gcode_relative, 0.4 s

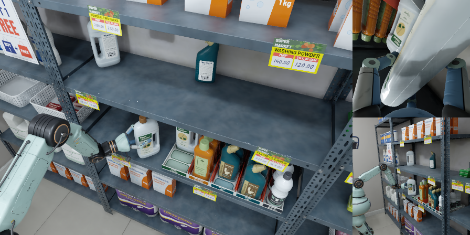R 677 -121 135, 76 -65 2, 65 76 0, 75, tips 0 -38 148, 40 27 147, -43 28 147. Base. Camera -37 -616 1071, 66 30 -69, 41 -91 0

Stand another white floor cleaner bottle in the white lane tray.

G91 G1 X0.0 Y0.0 Z0.0 A0.0 B0.0 C0.0 S118.5
M100 (thumb) 0.0 -62.3 10.0
M100 (index) 32.5 32.6 2.1
M100 (middle) -27.5 31.3 2.6
